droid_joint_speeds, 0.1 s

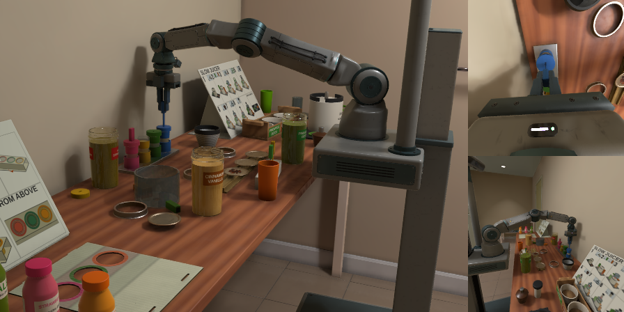R joints -19 68 -54 50 49 79 73, 748 -6 169, 0 -1 -100, -100 5 0, 11. Torso joints 556. Base. Camera -125 1772 569, 31 -91 -28, -94 -33 3

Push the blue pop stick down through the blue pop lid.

[-0.02, 0.10, 0.08, 0.13, 0.03, -0.22, -0.06, 1.00, 0.000, 0.000, 0.000, 0.00]
